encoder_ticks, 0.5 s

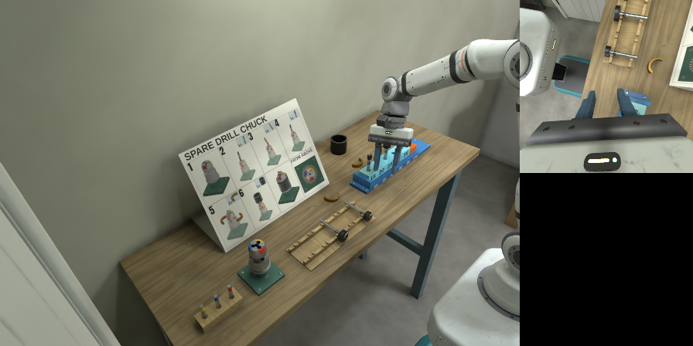R joints 12 15 110 19 72 -129, 468 -17 1016, -20 36 -91, 94 33 -8, 40. Torso joints 456. Base. Camera 3 753 1690, 65 -45 -61, -63 -77 -9
2184,2217,3304,2261,2871,580,40,456,0,0,2048

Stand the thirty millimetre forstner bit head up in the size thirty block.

1947,2165,3390,1975,2695,530,40,456,0,0,2048
